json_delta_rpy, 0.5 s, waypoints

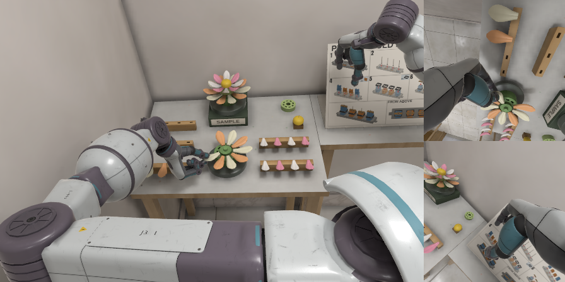R 681 -164 249, 0 0 -100, 100 0 0, 46, tips 22 12 153, 22 103 155, 8 54 93. L 630 341 85, 29 -84 -46, 35 -35 87, 0, tips 22 -49 153, 24 -70 154, 9 -56 79. Base. Camera -100 410 928, 68 -10 -72, -25 -96 -11

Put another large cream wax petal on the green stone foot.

{"right": {"position": {"x": 0.1, "y": -0.1, "z": 0.0}, "grip": 0.38, "thumb": {"thumb_x": -0.1, "thumb_y": 0.2, "thumb_z": 0.0}, "index": {"index_x": 0.0, "index_y": 0.2, "index_z": 0.0}, "middle": {"middle_x": 0.0, "middle_y": 0.0, "middle_z": -0.1}}, "left": {"position": {"x": -0.3, "y": 0.4, "z": -4.9}, "rotation": {"roll": 3.8, "pitch": 1.3, "yaw": 0.0}, "thumb": {"thumb_x": 0.9, "thumb_y": -8.9, "thumb_z": -2.9}, "index": {"index_x": 1.1, "index_y": 9.2, "index_z": -3.1}, "middle": {"middle_x": 0.0, "middle_y": 0.0, "middle_z": -0.1}}, "base": {"forward": 0.1, "left": -0.1, "turn_left": 0.0}}
